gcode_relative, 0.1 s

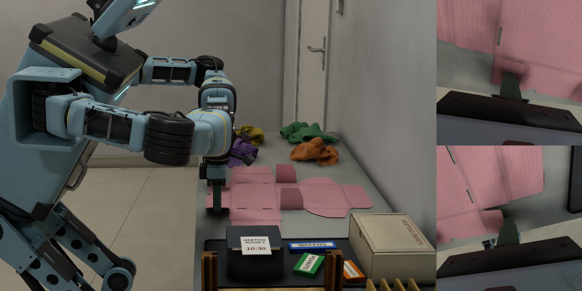R 439 -124 40, 0 -2 -100, 4 -100 2, 0. L 426 103 20, 1 0 -100, 5 -100 0, 0. Base. Camera 553 -1576 662, -7 95 -30, 100 7 0

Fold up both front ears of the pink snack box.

T1 G91 G1 X0.4 Y3.9 Z2.8 A0.0 B0.0 C0.0 S0.3
T2 G91 G1 X0.0 Y0.0 Z0.0 A0.0 B0.0 C0.0 S0.2
